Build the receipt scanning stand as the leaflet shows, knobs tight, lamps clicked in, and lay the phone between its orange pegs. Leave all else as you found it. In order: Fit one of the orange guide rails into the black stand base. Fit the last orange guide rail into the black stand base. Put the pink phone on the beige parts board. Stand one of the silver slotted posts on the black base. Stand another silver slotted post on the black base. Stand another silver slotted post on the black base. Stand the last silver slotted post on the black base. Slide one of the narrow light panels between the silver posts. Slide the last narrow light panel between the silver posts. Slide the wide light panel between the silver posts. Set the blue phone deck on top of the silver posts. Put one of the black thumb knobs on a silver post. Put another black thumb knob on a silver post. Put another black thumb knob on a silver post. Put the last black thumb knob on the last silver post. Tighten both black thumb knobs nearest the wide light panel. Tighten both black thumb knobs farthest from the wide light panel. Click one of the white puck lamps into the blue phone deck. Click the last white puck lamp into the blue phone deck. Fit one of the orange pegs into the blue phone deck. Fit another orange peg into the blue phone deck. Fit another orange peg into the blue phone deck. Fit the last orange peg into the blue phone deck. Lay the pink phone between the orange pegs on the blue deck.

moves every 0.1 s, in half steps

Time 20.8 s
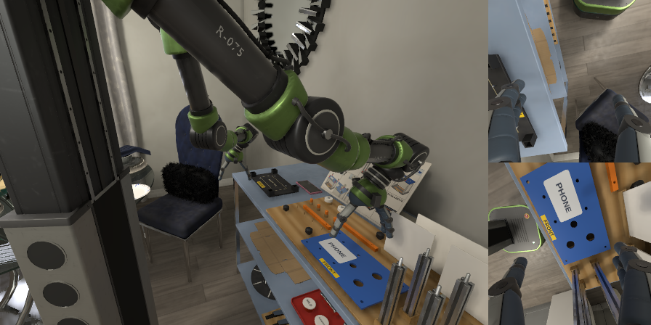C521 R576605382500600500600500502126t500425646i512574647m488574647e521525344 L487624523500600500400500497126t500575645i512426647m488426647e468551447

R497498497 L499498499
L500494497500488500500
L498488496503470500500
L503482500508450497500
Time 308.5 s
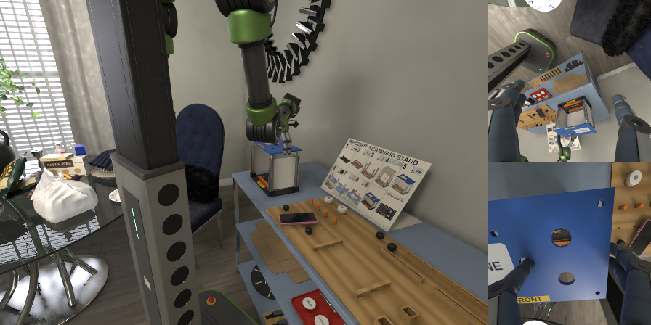C521 R546591533500600500530500405105t500440646i512562647m488562647e515544438 L395552576532594490530500595126t500575645i512426647m488426647e411548506

R500508497
R500508497
R500508497t500528500i500473502m500473502
R500508497
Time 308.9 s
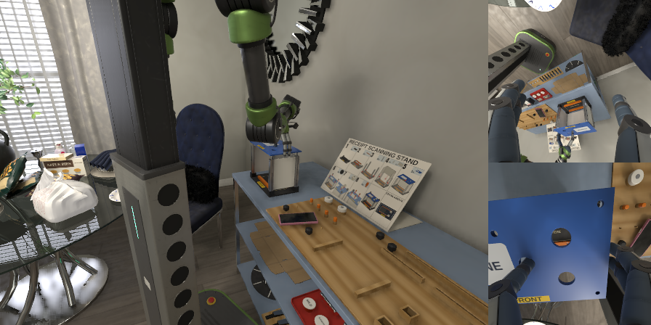C521 R546592533500600500530500405105t500440646i512562647m488562647e515544438 L395552576532594490530500595126t500575645i512426647m488426647e411548506

R500506497
R500506497
R500506497
R498506496
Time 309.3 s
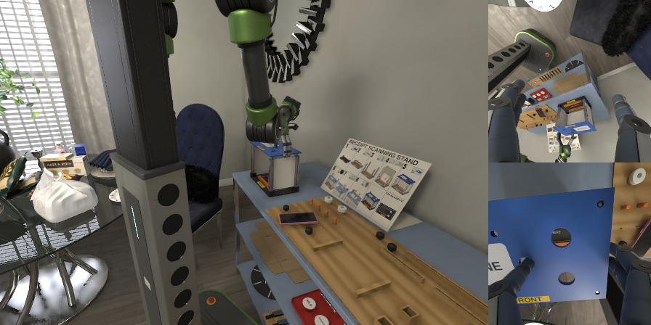C521 R546594534500600500530500405105t500440646i512562647m488562647e515544438 L395552576532594490530500595126t500575645i512426647m488426647e411548506

hold
hold
R500498497
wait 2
R500502497
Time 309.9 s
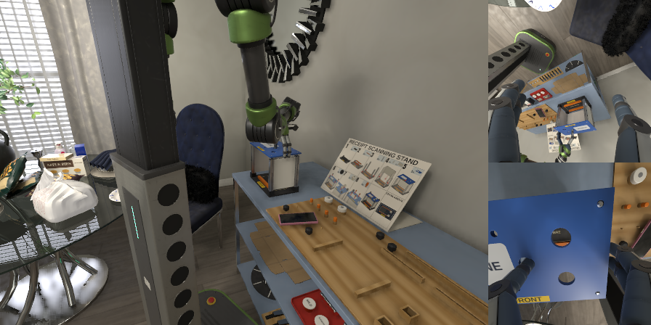C521 R546594533500600500530500405105t500440646i512562647m488562647e515544438 L395552576532594490530500595126t500575645i512426647m488426647e411548506

R500508497
R500512497
R501512496
R500510497
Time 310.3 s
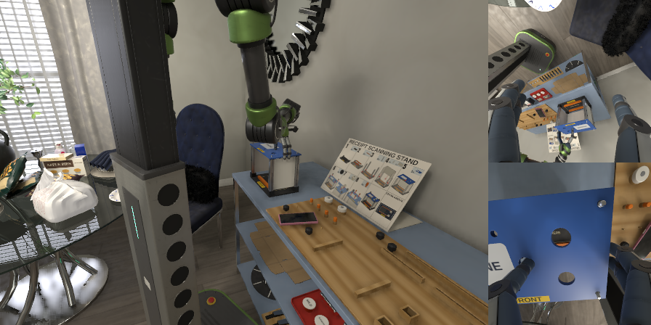C521 R546597533500600500530500405105t500440646i512562647m488562647e515544438 L395552576532594490530500595126t500575645i512426647m488426647e411548506

R500506497
R500504497
hold
hold
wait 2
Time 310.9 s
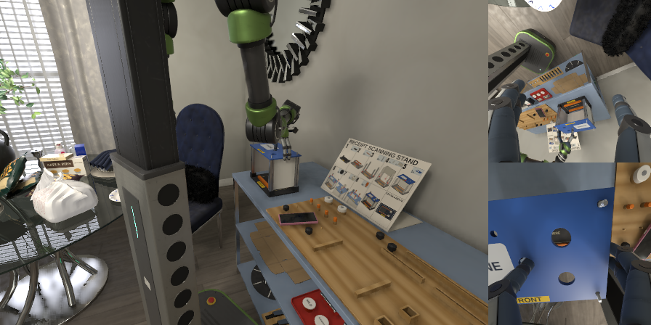C521 R546598533500600500530500405105t500440646i512562647m488562647e515544438 L395552576532594490530500595126t500575645i512426647m488426647e411548506

R500500497500500500500t500521501i500480502m500480502
Rt500507501i500493501m500493501
Rt500499500i500501500m500501500
Rt500498500i500502500m500502500
Rt500498500i500503500m500503500
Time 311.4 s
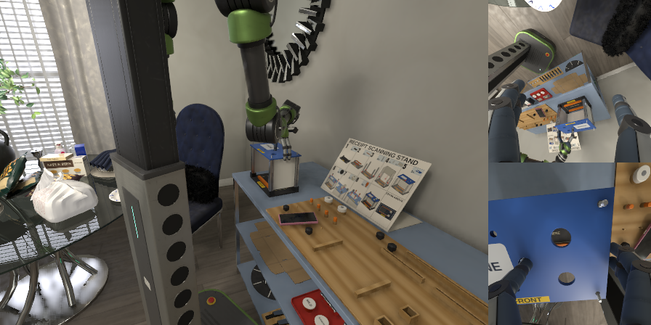C521 R546598533500600500530500405112t500436645i512565647m488565647e515544438 L395552576532594490530500595126t500575645i512426647m488426647e412548506

hold
hold
Rt500497500i500499500m500499500
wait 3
R498484496
R500470497i500501500
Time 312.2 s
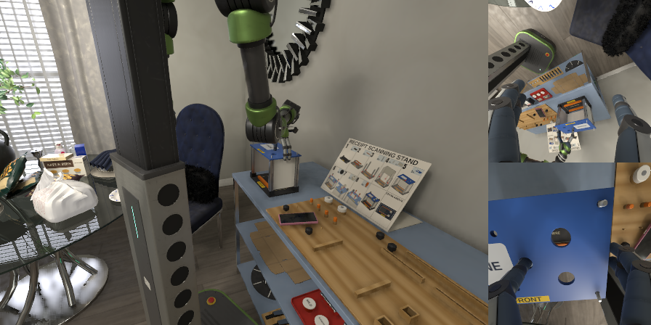C521 R546597533500600500530500405114t500433645i512565647m488565647e515544438 L395552576532594490530500595126t500575645i512426647m488426647e411548506

R500462497m500501500
R500464497
R500474497
hold
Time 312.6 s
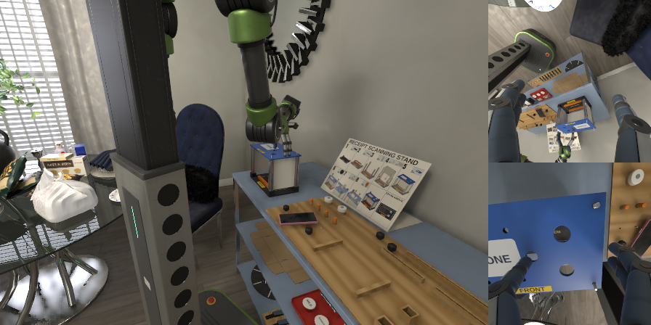C521 R546592533500600500530500405115t500433645i512566647m488566647e515544438 L395552576532594490530500595126t500575645i512426647m488426647e411548506

hold
hold
hold
R511476483500506500500t500505500i500496500m500496500
R523456464500512500500t500513500i500488500m500488500
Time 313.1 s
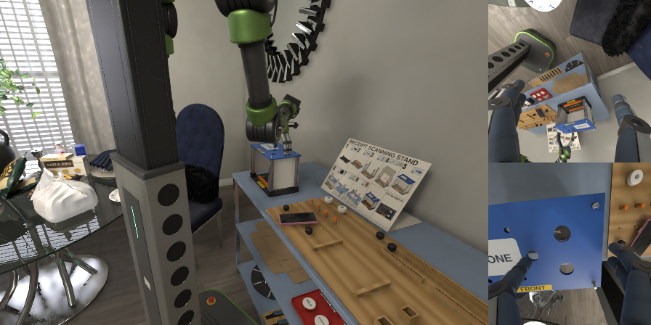C521 R546591533500600500530500405113t500434645i512565647m488565647e515544438 L395552576532594490530500595126t500575645i512426647m488426647e411548506

R547454432500520500500t500513500i500488500m500488500
R566468403499524499500t500512500i500488500m500488500
R581484384497528500500t500513500i500488500m500488500
R587494376497530500500t500513500i500488500m500488500
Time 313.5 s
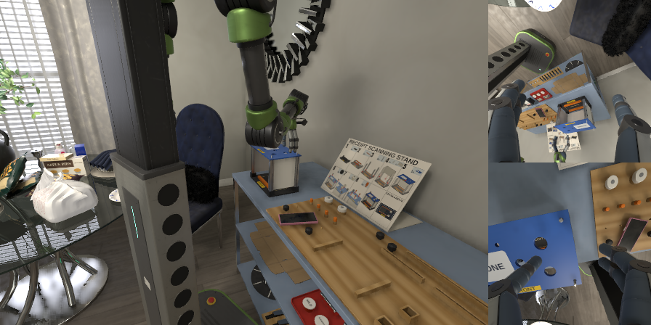C521 R555586521500600500519500402081t500451645i512549647m488549647e515546431 L395552576532594490530500595126t500575645i512426647m488426647e411548506

R589498373497532500500t500512500i500488500m500488500
R589500373497532500500t500512500i500488500m500488500
R589500373496532499500t500506500i500488500m500488500
R589500373496530499500t500505500i500495500m500495500
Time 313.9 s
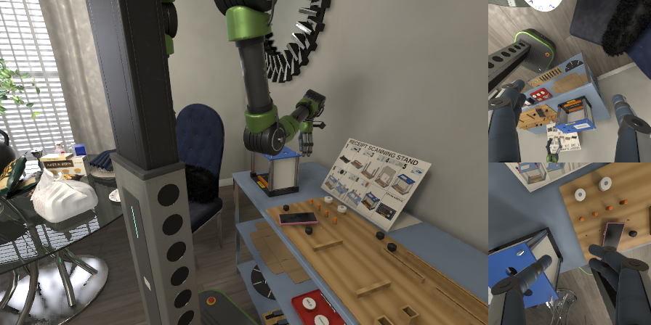C521 R569585502499600499502499400053t500465645i512535647m488535647e514549422 L395552576532594490530500595126t500575645i512426647m488426647e411548506

R589504373496530499500t500504500i500495500m500495500
R589508373497530500500t500507499i500495499m500496499
R589518373497532500500t500502500i500497500m500497500
R589524375497532500500t500507499i500494499m500494499
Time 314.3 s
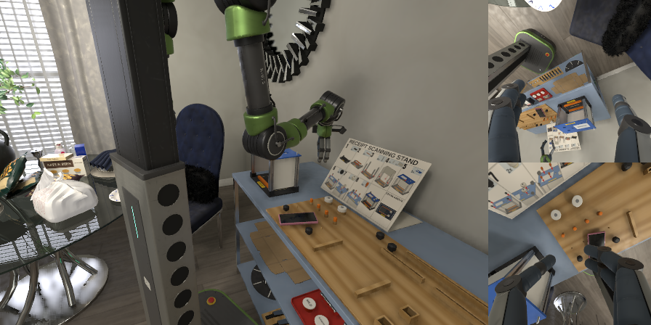C521 R582587483499600497486497401042t500470645i512529646m488530646e514549416 L395552576532594490530500595126t500575645i512426647m488426647e411548506

R588534377496532499500t500499500i500501500m500500501
R585544380496532499500m500501500
R584554381496532499500
R580564386497530500500t500498501m500501500
